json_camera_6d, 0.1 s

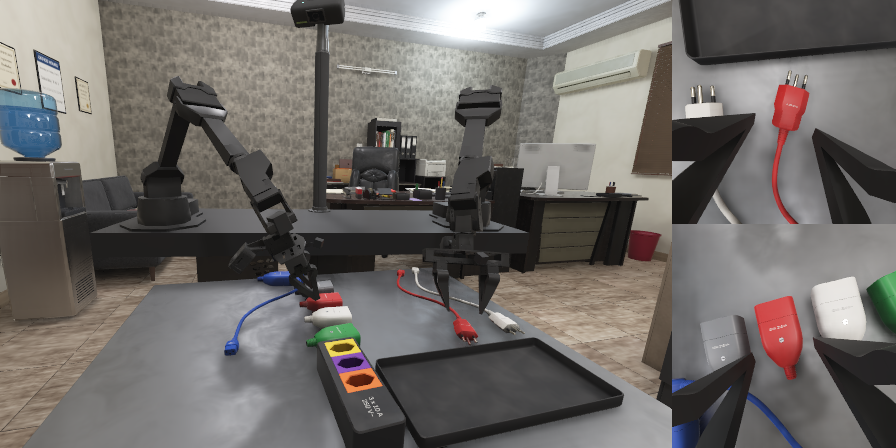R -50 132 617, 38 88 28, 23 20 -95, 56. L 238 152 570, -8 98 -17, -99 -5 12, 55. Camera 296, 3 -98 -20
{"right": {"position": [-0.050, 0.132, 0.617], "rotation": [0.895, -0.429, 0.121, 0.225, 0.201, -0.953], "gripper": 0.056}, "left": {"position": [0.238, 0.152, 0.570], "rotation": [-0.113, -0.177, -0.978, -0.991, -0.055, 0.125], "gripper": 0.055}}

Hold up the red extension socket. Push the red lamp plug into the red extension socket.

{"right": {"position": [-0.045, 0.144, 0.621], "rotation": [0.894, -0.430, 0.126, 0.229, 0.199, -0.953], "gripper": 0.056}, "left": {"position": [0.236, 0.166, 0.569], "rotation": [-0.112, -0.180, -0.977, -0.991, -0.058, 0.124], "gripper": 0.055}}
